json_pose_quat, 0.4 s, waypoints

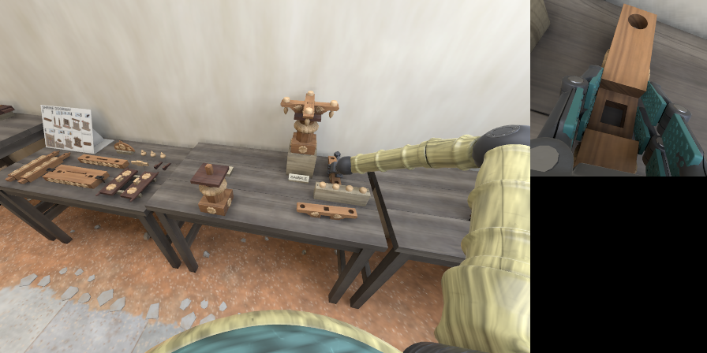R 911 -560 24, 68 -23 -69, -32 -95 -1, 44. Base. Head -11 41. Camera 133 -17 737, 74 -14 -66, -19 -98 0
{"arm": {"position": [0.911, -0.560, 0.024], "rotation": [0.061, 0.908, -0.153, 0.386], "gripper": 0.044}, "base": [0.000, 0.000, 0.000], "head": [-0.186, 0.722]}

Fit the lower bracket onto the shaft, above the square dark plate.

{"arm": {"position": [0.910, -0.560, 0.074], "rotation": [0.060, 0.908, -0.152, 0.386], "gripper": 0.034}}
